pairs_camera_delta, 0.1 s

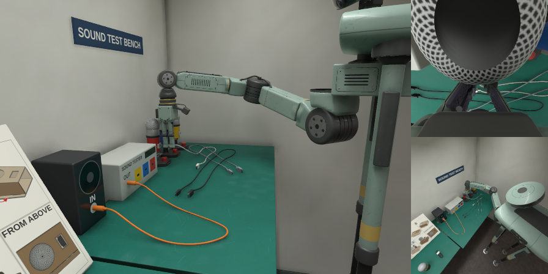R -140 24 1080, 3 98 17, 22 -17 96, 11. Base. Camera 1145, -1 -98 -22

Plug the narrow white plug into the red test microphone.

position x=-5 y=-1 z=+1 rotation rx=+4.7 ry=+0.8 rz=-1.8 grip=-11 | base forward=+0 left=+0 turn_left=+0.0
